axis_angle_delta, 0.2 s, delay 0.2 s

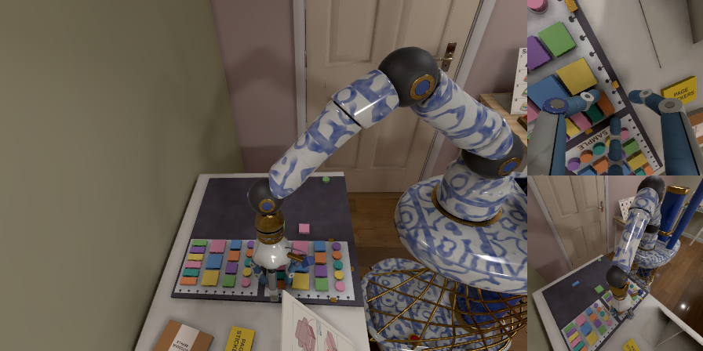R 550 226 40, -1 25 -97, 84 53 13, 48, tips 0 -33 147, 27 15 146, -28 16 146. Base. Camera 473 565 715, 14 -72 -68, -99 -9 -11

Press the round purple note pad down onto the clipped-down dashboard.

position: 0.4 -2.1 0.8; rotation: 0.51 0.84 -0.20 6.2; gripper: 3.1; thumb: 0.0 1.0 -0.1; index: -0.5 -0.4 0.0; middle: 0.8 -0.5 0.0
base: 0.0 0.0 0.0
